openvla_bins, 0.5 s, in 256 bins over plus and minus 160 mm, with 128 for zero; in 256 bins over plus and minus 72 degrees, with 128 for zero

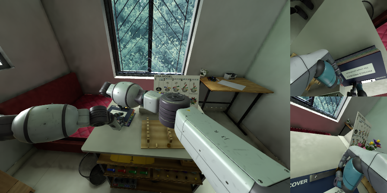R -159 100 820, 1 85 53, 82 -30 48, 3, tips 25 42 133, 27 76 135, 9 56 79. L -168 146 706, 25 -28 93, -19 -95 -24, 0, tips 22 -43 153, 24 -73 156, 9 -54 93. Base. Head 0 32. Camera 574, 0 -85 -53

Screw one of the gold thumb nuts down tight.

128 127 131 128 62 88 17 128 124 128 128 132 128 128 128 128 128 128 128 128 128 128 17 128 128 128 129 129 127 128 128 128 128 128 128 128 128
